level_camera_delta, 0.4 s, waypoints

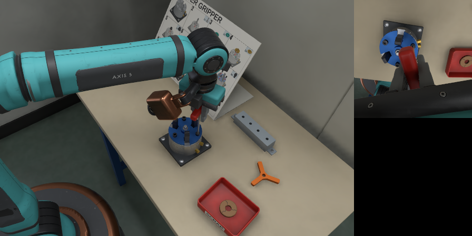R 65 667 533, 0 100 0, 85 0 -53, 17. Camera 840, 0 79 62, 100 0 0

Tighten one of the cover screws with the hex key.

R500493500500459501483
